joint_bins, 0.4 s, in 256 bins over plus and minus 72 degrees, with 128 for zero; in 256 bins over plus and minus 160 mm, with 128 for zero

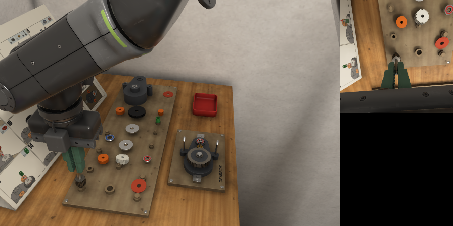R joints -38 47 76 0 57 80, 537 291 75, 0 0 -100, -67 -74 0, 6. Torso joints 495. Camera 128 360 498, 65 -45 -61, -56 -83 2

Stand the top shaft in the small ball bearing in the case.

137 116 138 128 130 118 0 128
